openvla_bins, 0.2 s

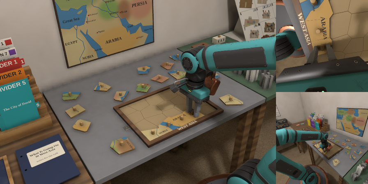R 212 76 1092, 5 83 55, -57 -43 70, 28. Camera 702, -6 -83 -55

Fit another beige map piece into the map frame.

126 114 123 128 128 128 66
